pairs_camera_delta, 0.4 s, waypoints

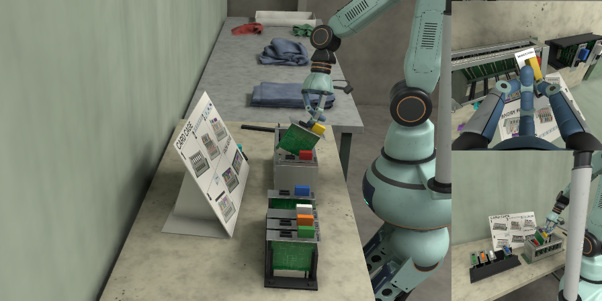R 259 -82 1584, -15 99 4, -60 -6 -80, 13, tips 0 2 145, -4 11 145, 26 -15 123. Base. Camera 1668, 1 -91 -42

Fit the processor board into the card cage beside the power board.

position x=-4 y=+3 z=+8 rotation rx=-8.3 ry=+3.6 rz=+2.0 grip=-8 thumb thumb_x=+0 thumb_y=+13 thumb_z=-14 index index_x=-13 index_y=-21 index_z=-24 middle middle_x=-10 middle_y=+5 middle_z=+3 | base forward=+0 left=+0 turn_left=+0.0
